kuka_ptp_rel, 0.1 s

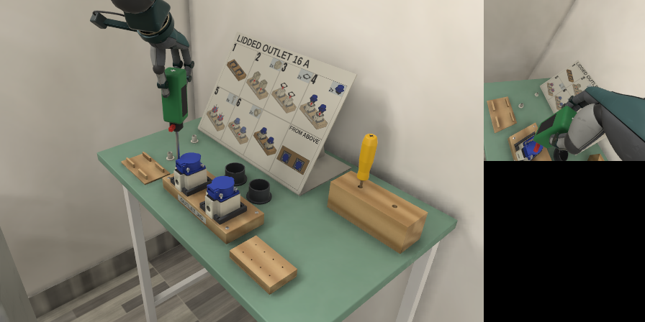R joints 51 36 116 -9 1, 416 -409 270, 1 1 -100, 62 -78 -1, 36, tips 15 21 124, 23 71 126, 6 73 125. Torso joints 838. Base. Camera -371 -174 608, 75 -38 -54, -44 -90 1

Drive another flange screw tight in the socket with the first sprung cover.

GRIP(21.2)
